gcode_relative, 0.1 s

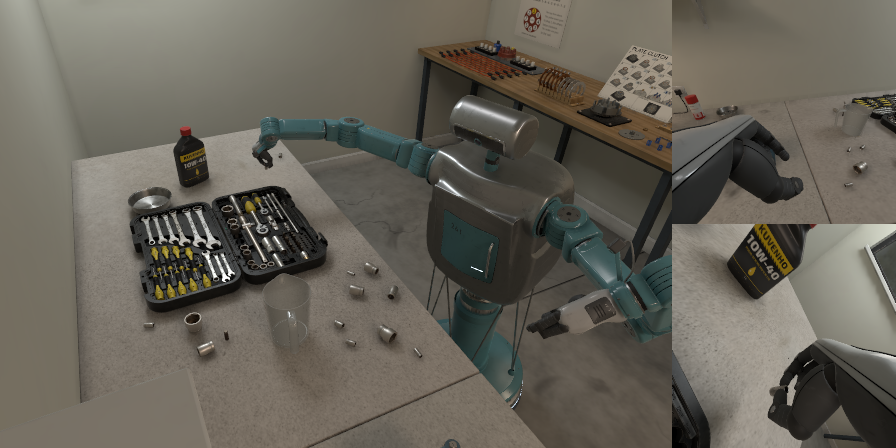R 370 -778 938, -25 1 -97, -1 -100 -1, 1, tips 18 34 106, 19 56 108, 7 44 67. L 519 394 1143, -6 -61 -79, -100 9 0, 17, tips 15 -24 124, 15 -70 126, 7 -43 74. Base. Camera 1223 623 1807, -53 -62 -57, -76 65 1

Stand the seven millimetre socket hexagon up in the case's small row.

T1 G91 G1 X-0.4 Y-0.1 Z5.1 A0.0 B0.0 C0.0 S0.5
T1 M100 (index) -0.3 -1.0 -0.9
T2 G91 G1 X0.0 Y0.0 Z0.0 A0.0 B0.0 C0.0 S16.2
